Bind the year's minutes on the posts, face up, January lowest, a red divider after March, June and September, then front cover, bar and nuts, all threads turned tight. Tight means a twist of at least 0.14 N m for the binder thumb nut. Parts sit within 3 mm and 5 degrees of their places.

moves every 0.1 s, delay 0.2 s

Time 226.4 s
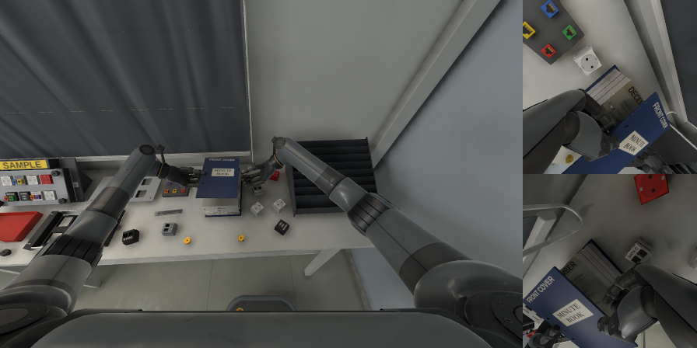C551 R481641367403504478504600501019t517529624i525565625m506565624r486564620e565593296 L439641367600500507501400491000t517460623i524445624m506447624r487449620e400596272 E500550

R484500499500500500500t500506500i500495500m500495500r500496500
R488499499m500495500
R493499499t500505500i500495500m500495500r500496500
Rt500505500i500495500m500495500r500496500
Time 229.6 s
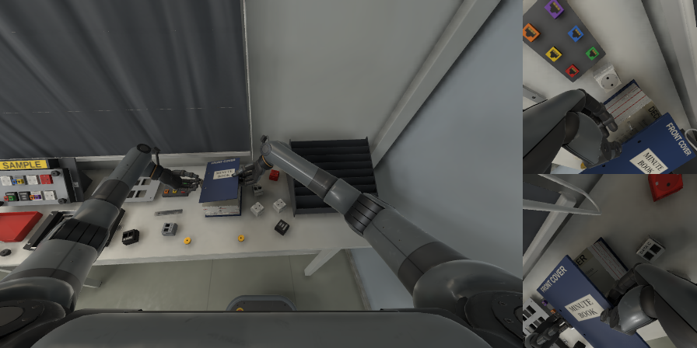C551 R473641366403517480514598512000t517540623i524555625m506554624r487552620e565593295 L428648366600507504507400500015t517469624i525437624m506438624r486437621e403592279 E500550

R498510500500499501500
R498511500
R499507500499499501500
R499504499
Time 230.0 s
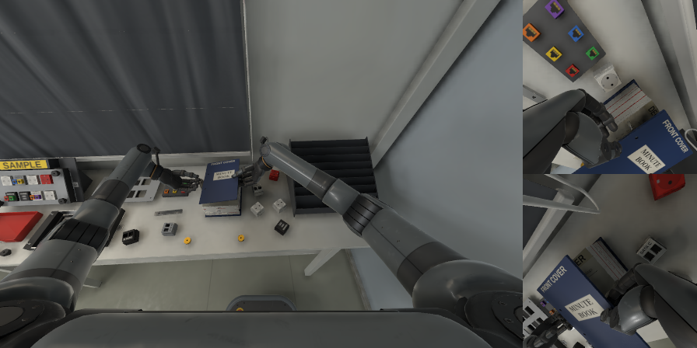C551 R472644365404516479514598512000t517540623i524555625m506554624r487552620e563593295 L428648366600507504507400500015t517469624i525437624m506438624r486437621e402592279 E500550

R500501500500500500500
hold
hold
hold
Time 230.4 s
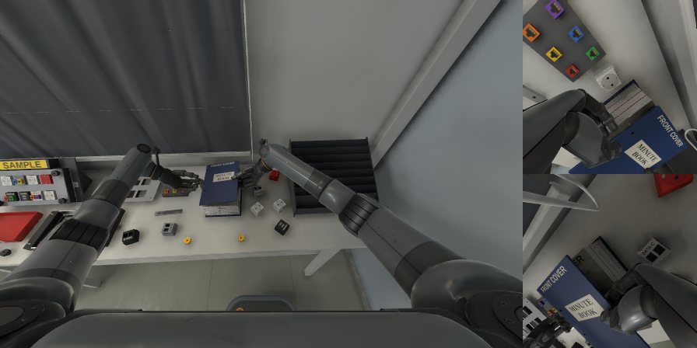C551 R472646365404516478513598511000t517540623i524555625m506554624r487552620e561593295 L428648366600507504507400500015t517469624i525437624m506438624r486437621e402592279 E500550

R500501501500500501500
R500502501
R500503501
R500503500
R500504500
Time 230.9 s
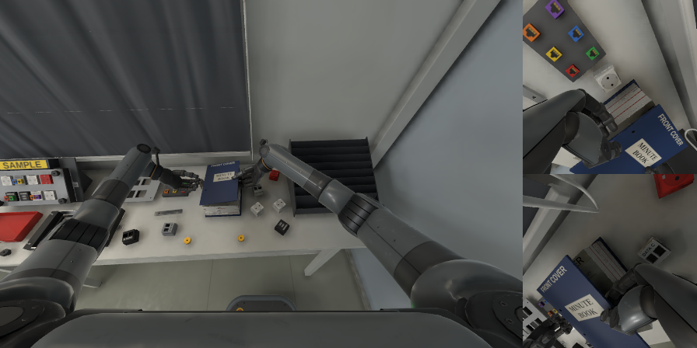C551 R472646366404515478513599511000t517540623i524555625m506554624r487552620e561593296 L428648366600507504507400500015t517469624i525437624m506438624r486437621e402592279 E500550

R500505500
R500504500
R500503500
hold
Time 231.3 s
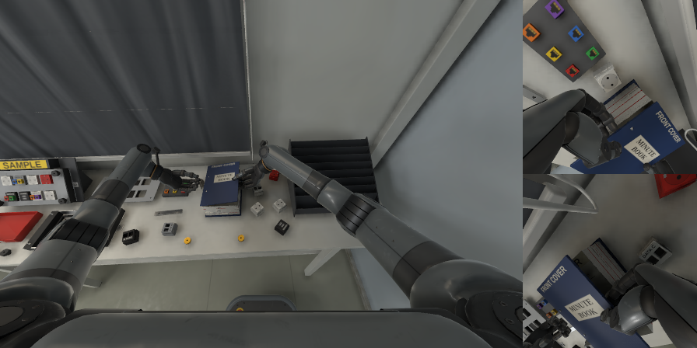C551 R472648366404515478513599512000t517540623i524555625m506554624r487552620e559593296 L428648366600507504507400500015t517469624i525437624m506438624r486437621e402592279 E500550

hold
hold
Rt504530485m500493497r500497498 Lt500505501i501494502m500503498r500501500
Lt499518502i502480503m500514486r501511493
Lt500532501i503468501m500519468r501520476
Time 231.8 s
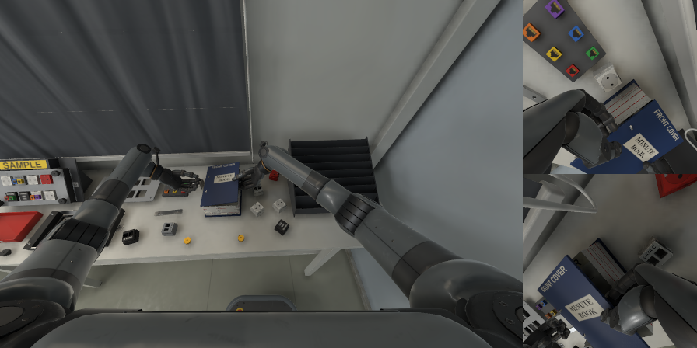C551 R472649366404515478513598512000t517540623i524555625m506553624r487552620e559593296 L428648366600507504507400500015t517469624i525437624m506438624r486437621e402592279 E500550

Lt500534498i503467497m500513460r501521458
Lt500526496i502478496m500503470r500510458
Lm500499484r500501473
Lm500500493
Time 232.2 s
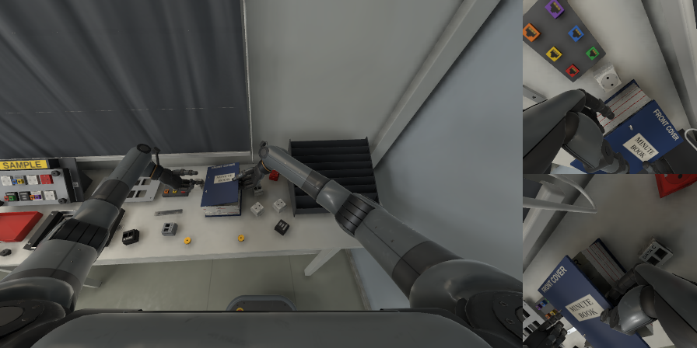C551 R472649366404515478513598512000t517540623i524555625m506553624r487552620e559593296 L428648366600507504507400500051t517499625i528405626m506457592r487459594e402592279 E500550

Lm500500497
hold
Rt503525488i499484493m500495497r500498499 Lt500492501i499506501
Rt501510497i500494498m500498499r500499500 L496496500t501487502i499512502
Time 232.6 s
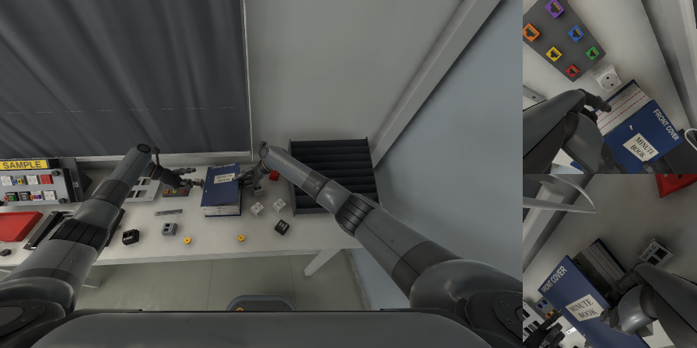C551 R472649366404515478513598512000t517540623i524555625m506553624r487552620e559593296 L428648366600507504507400500070t516512622i529395624m506456575r487460567e402592279 E500550

R500500500500500499500t500499500i500501500m500501500r500501500 L491491499t501485498i499515498
R501500499500502497500t500499500 L484484499501501500500t500487493i499513495
R501500499500503495500t500499499i500502500m500502500r500502500 L478480499503503501500t500487487i499511489
R503500499500505491500t500499499i500502500m500503500r500503500 L478480499507507502500t500488487i499511487
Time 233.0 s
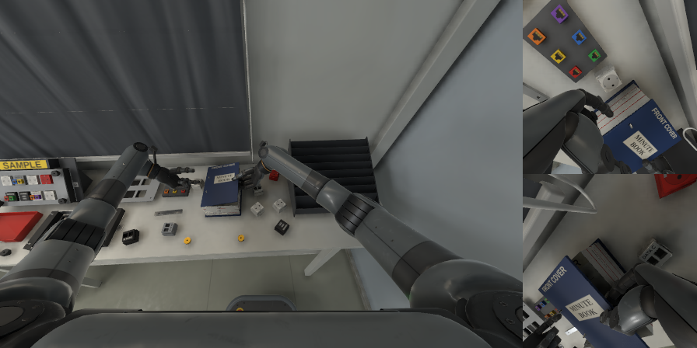C551 R472649366404516479514598512001t517538624i524556625m506554624r487552620e559593296 L426646366600507504507400500047t517497622i527410624m506456575r487460567e401591279 E500550

R504499499499507486500t500496500i500505500m500507500r499506500 L482484498511512503500t500490491i499510490
R505499499498509484500t500495500m500508500r499507501e508493505 L486489498515516504500t499500500i500500499
R504499499498509484500m500507501 L490494498517519505500t500493498i499507497m500500498r500500498
R504501500499508486500m500503501r500503501 L492496498519521506500t500498498i500501498m500501500r500500499
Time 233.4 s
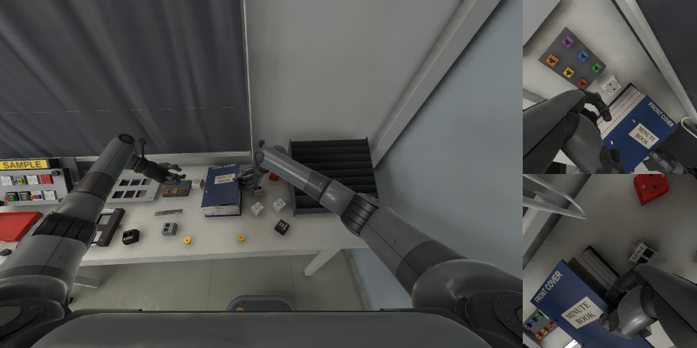C551 R473649366406532487531595509008t517535623i525560625m506559624r486557620e562593296 L417638365599511492509401486026t517482608i527425610m506456575r487460567e399587280 E500550

R504502499499506489500m500500501r500502500 L493496498519521506500t501492497i500508496m500500499r500500498
R506503499499503493500m500498500 L493496497519521506500t500501500i500500501m500500501r500500501
R509503500 L494496497519521506500t500499500i500503500r500500501
R510499500r500499500 L494496497520521505500t500502500i500498501
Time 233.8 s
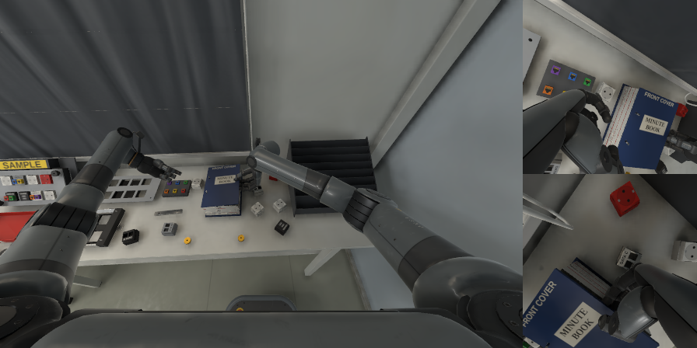C551 R475650366413549496549587503014t517532623i525562625m506563625r486563621e563590297 L413637363591524467509410457019t517478607i526429608m506456574r487460565e400583284 E500550

R510492500 L494495497520520505500t500501500i500499500
R507489500 L494495496519520506500e491496493
R504487500 L493496495519521506500
R505479500 L493496495519521505500
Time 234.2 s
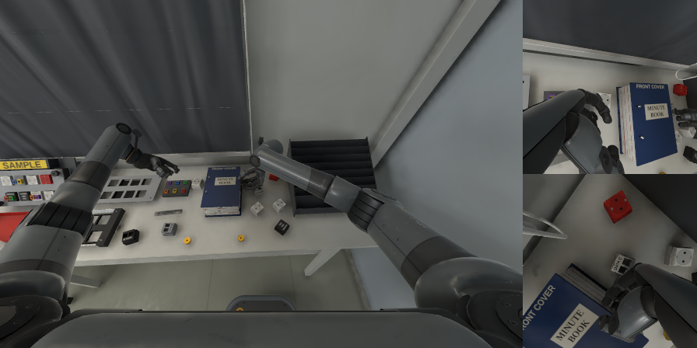C551 R480649366413550496550587503014t517532623i525562625m506561625r486562621e566590297 L410636362575544451498427432021t517479607i526428609m506456575r487460567e398582283 E500550

R508470500 L494496495519521505500
R514465499 L494495495520520506500
R520465497e525490499 L495496495519520506500
R528472493e530492495 L494496494519520505500
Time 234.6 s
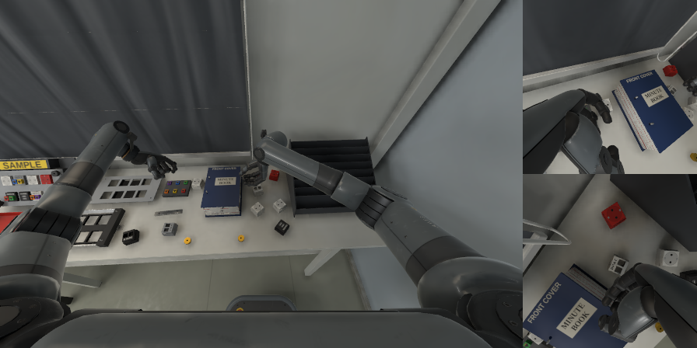C551 R482639366413550496550587503014t517532623i525562625m506561625r486562621e570588298 L406635359554565446479448417021t517479607i526428609m506456575r487460567e395581280 E500550

R534479490e533495490 L494496494519521505500
R536489488500500500500e532497486 L494496494519520506500
R534494488 L495497494519520506500
R525497491 L494497493519521505500
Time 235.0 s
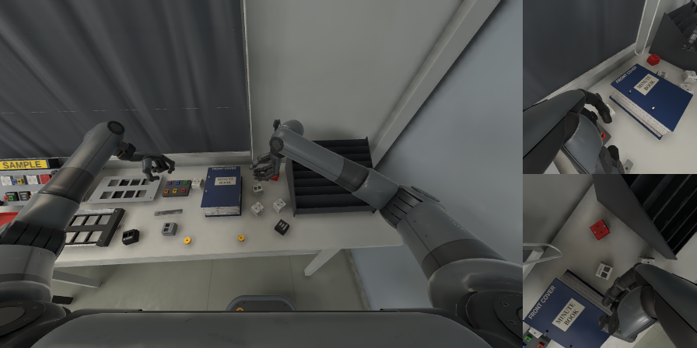C551 R495628363413550497550587503013t517532623i525562625m506561625r486562621e582585296 L403634357532583454456470416021t517479607i526428609m506456575r487460567e390582273 E500550

R516498494 L493497493519521505500
R512498496 L492497493519520505500
R514497497 L491497492518520505500
R523495493 L491497492517519505500
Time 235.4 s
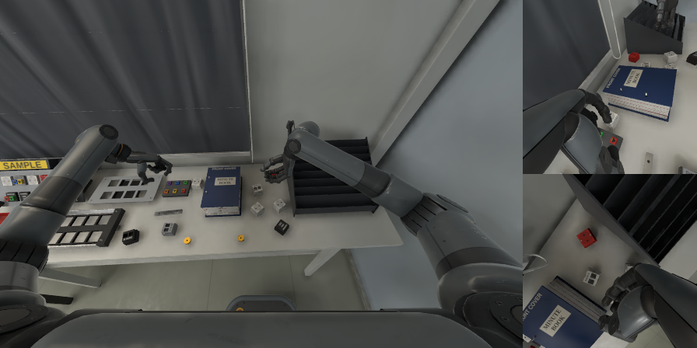C551 R505627359413550497550587502013t517532623i525562625m506561625r486562621e592585290 L399633355512596474433488427021t517479607i526428609m506456575r487460567e386583266 E500550

R534493490 L492496492515516505500
R544491487 L494497493511512503500
R549490486 L496498496507507502500
R552489485 L498499499503503501500
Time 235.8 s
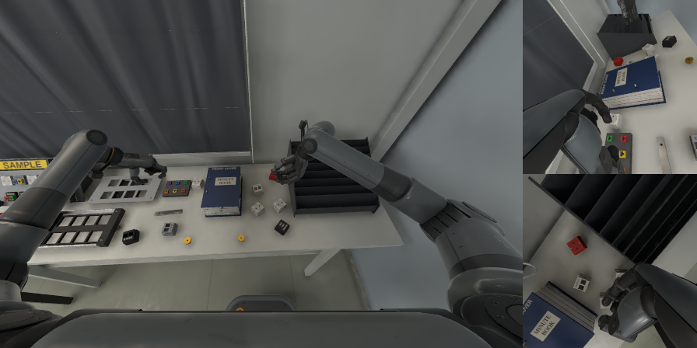C551 R517624356413550497550587502013t517532623i525562625m506561625r486562621e600583285 L395632353501600496416498446021t517479607i526428609m506456575r487460567e383583258 E500550

R553489485e531480470
R553489485 L500500500
R552489485
R546490486
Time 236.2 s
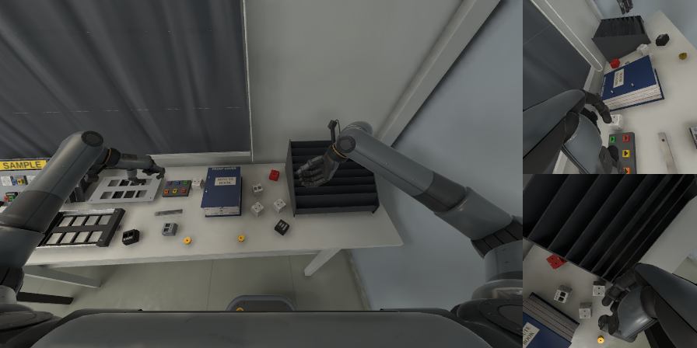C551 R540620349413550497550587502013t517532623i525562625m506561625r486562621e613577272 L394632353500600500414500449021t517479607i526428609m506456575r487460567e383583256 E500550

R541491488
R529494492
R518496495
R509498498
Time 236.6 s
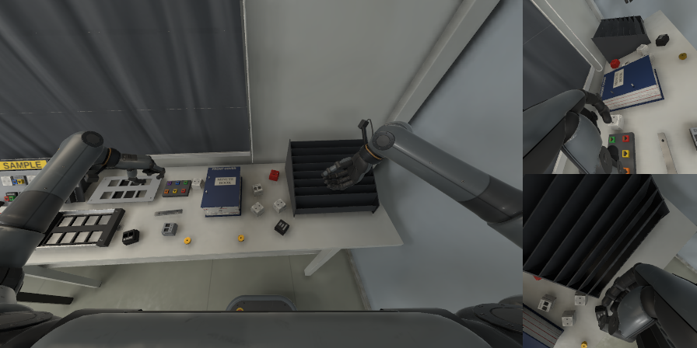C551 R559616344413550497550587502013t517532623i525562625m506561625r486562621e622568260 L394632352500600500414500449021t517479607i526428609m506456575r487460567e382583256 E500550

hold
hold
hold
B504500500
B515500500
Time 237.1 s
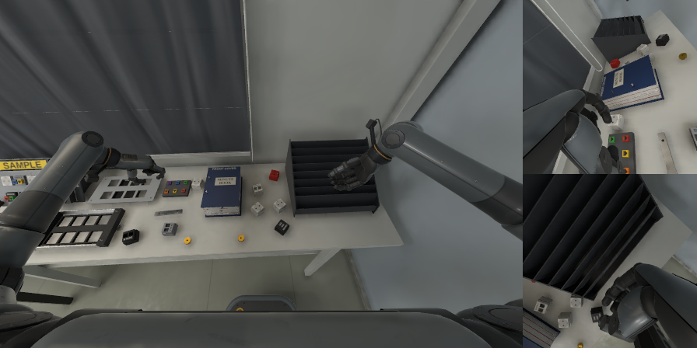C551 R562615343413550497550587502013t517532623i525562625m506561625r486562621e623565257 L394632352500600500414500449021t517479607i526428609m506456575r487460567e383583256 E500550

B530500501
B539500501
B537500501
B525500500
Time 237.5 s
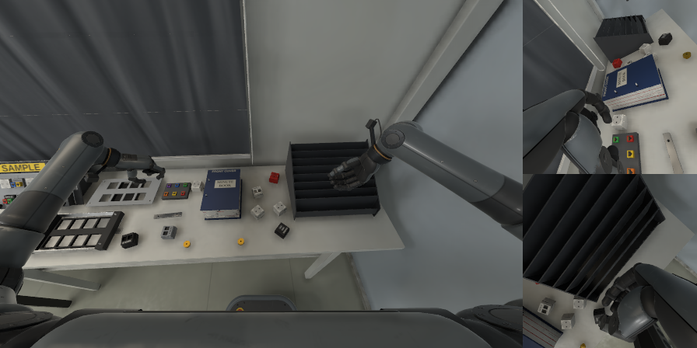C550 R562615344413550497550587503013t517532623i525562625m506561625r486562621e623566260 L394631353500600500414500449021t517479607i526428609m506456575r487460567e383583258 E500550

hold
hold
hold
R500497493
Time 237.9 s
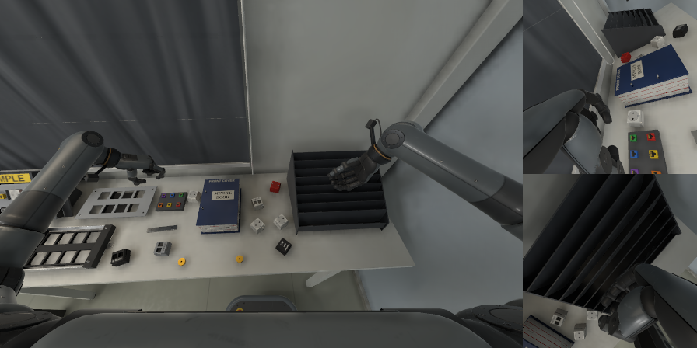C551 R562616341413550496550587501013t517532623i525562625m506561625r486562621e624565253 L394633351500600498414499449021t517479607i526428609m506456575r487460567e383583251 E500550

hold
hold
hold
hold
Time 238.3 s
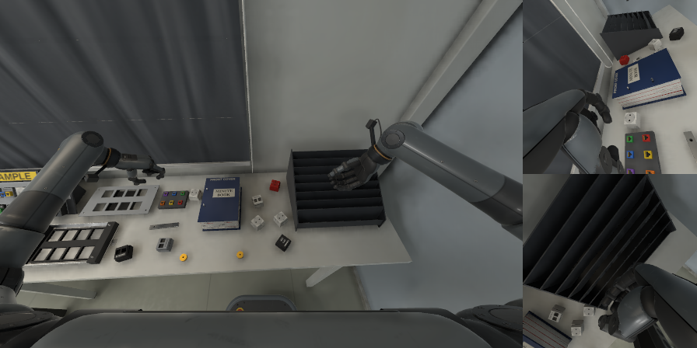C550 R562615343413550497550587503013t517532623i525562625m506561625r486562621e623566259 L394631353500600500414500449021t517479607i526428609m506456575r487460567e383583257 E500550

hold
hold
L500504499500496500500t500498500
L499509496500492500500t501496499i500504499m500500499r500500499
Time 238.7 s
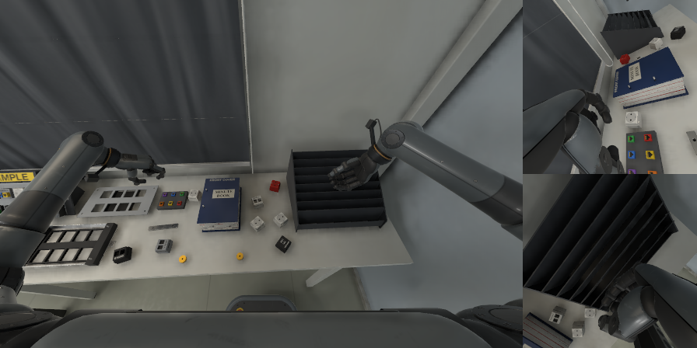C551 R562615343413550497550587502013t517532623i525562625m506561625r486562621e623565258 L394631353500600500414500449021t517479607i526428609m506456575r487460567e383583256 E500550

L498513489500485500500t500498500i500502500m500500501r500500501
L498516483500479500500t500497499i500503499m500500499r500500499
L497520480500474500500t500492498i499508497m500500497r500500497
L497524480500471500500t500501500i500501500m500500501r500500501
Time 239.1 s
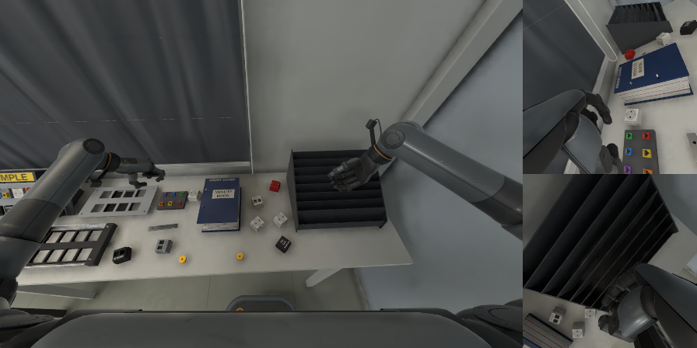C551 R562615343413550497550587502013t517532623i525562625m506561625r486562621e623565257 L394635350500600499421500439017t518477607i526431608m506456574r487460566e382584249 E500550

L497526480500470500500t500497500i500503500m500500499r500500499
L498525480501470500500t500504501i501496502m500500502r500500502
L498523479501470500500t500503501
L498521479500471500500e522524469
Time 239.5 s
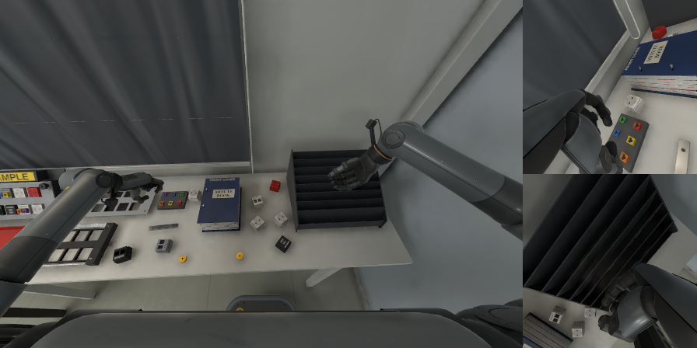C551 R562615343413550497550587502013t517532623i525562625m506561625r486562621e623565258 L393645342500600499452499412012t518474607i526434608m506456574r487460566e382587233 E500550

L497521480500470500500
L496523480500470500500
L497527480500473501500
L497531481500478501500
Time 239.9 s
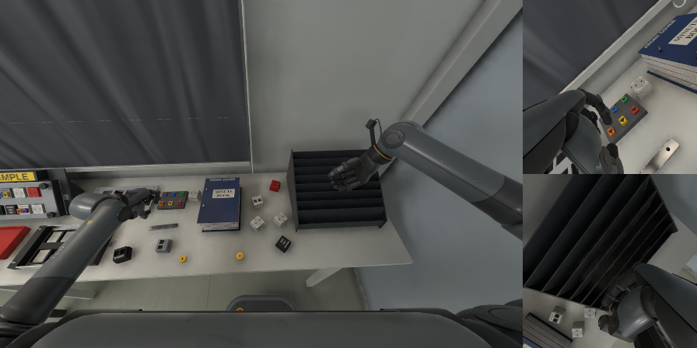C551 R562615343413550497550587502013t517532623i525562625m506561625r486562621e624565258 L392654333500600500495500400016t517477607i526431609m506456575r487460567e391597220 E500550

L498532486499485500500
L499529492499491500500
L500520497
L500513499
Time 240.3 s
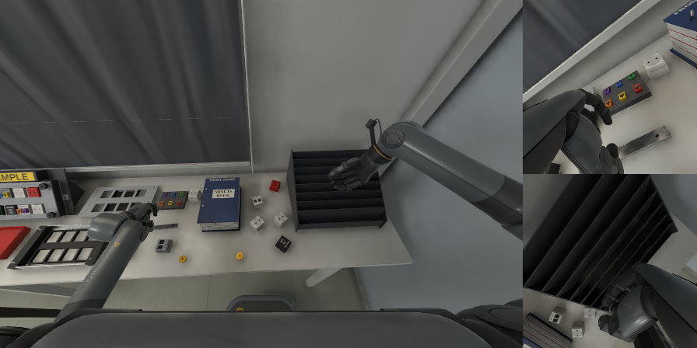C551 R562615343413550497550587502013t517532623i525562625m506561625r486562621e623565258 L390666325500600500527500404017t517477607i526431609m506456575r487460567e405607213 E500550

L500506500
hold
L500500500
hold
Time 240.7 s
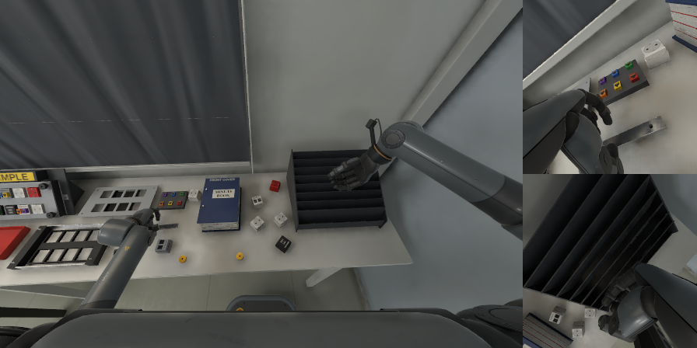C551 R562615343413550497550587502013t517532623i525562625m506561625r486562621e623565257 L390673324500600500530500405017t517477607i526431609m506456575r487460567e408609213 E500550

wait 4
L500500501
hold
hold
hold
L500504500
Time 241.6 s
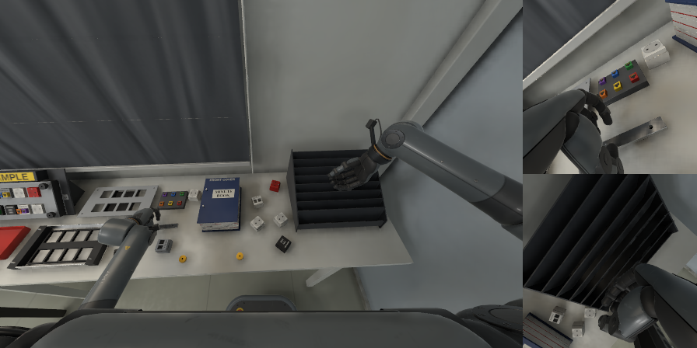C551 R562615343413550497550587502013t517532623i525562625m506561625r486562621e623565257 L390673324500600500530500405017t517477607i526431609m506456575r487460567e408609214 E500550

L500509500
L500511500
L500510500
L500508500
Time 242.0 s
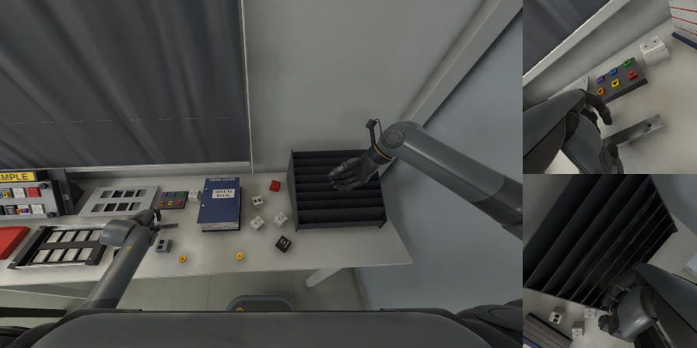C551 R562615343413550497550587502013t517532623i525562625m506561625r486562621e623565258 L390675324500600500530500405017t517477607i526431609m506456575r487460567e409610214 E500550

L500506500
hold
hold
L500500500501500500500
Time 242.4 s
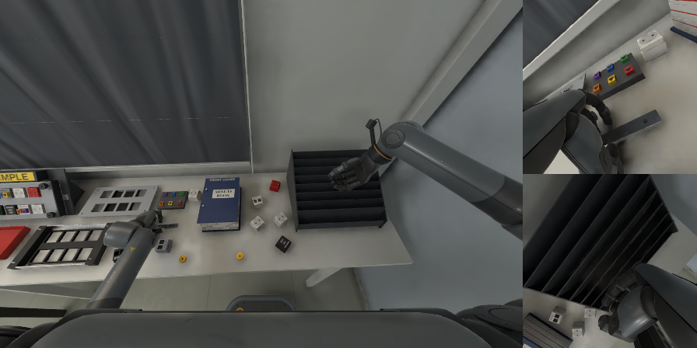C551 R562615343413550497550587502013t517532623i525562625m506561625r486562621e623565258 L390679324500600500530500405017t517477607i526431609m506456575r487460567e410610215 E500550

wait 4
L500501500
hold
L500501500t500497500i500502500
Lt500495500i500505500
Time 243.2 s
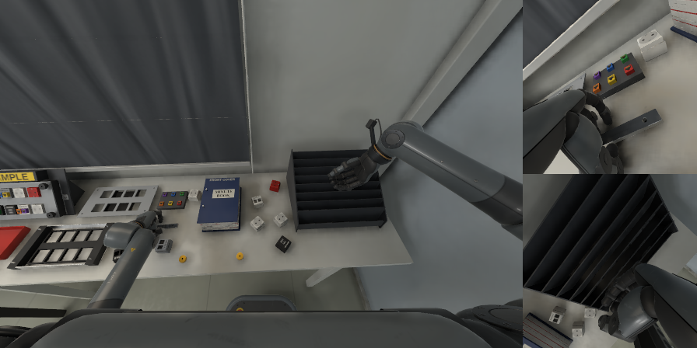C551 R562615343413550497550587502013t517532623i525562625m506561625r486562621e623565258 L390679324500600501530501405017t517477607i526431609m506456575r487460567e410611215 E500550

hold
Li500505500
Lt500498500i500505500
Lt500498500i500505500
L500502500t500497500i500505500
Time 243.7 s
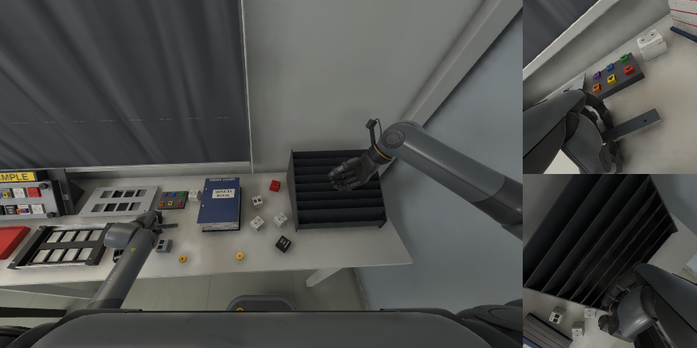C551 R562615343413550497550587502013t517532623i525562625m506561625r486562621e623565258 L390679324500600501530501405010t517472607i525436609m506456575r487460567e410611215 E500550

Lt500501500i500501500
L500501499t500499500i500501499m500500499r500500499
Lt501497499i500503498m500500497r500500497
Lt501495498i500505497
L500501500m500500497r500500497
